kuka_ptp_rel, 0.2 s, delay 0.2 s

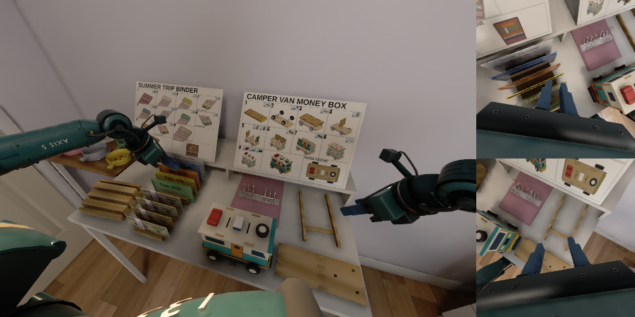R joints 94 64 -99 123 -102 56 21, 448 -186 197, 37 33 -87, 67 -74 0, 46. L joints 71 82 -75 109 -87 59 -11, 468 353 191, 38 -30 -87, -59 -81 2, 16. Torso joints 387. Base. Head 16 39. Camera 112 24 567, 75 22 -62, 28 -96 0

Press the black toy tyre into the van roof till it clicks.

R: PTP_REL {A1 -0.10, A2 0.45, A3 0.17, A4 -0.48, A5 0.22, A6 -0.13, A7 -0.66}
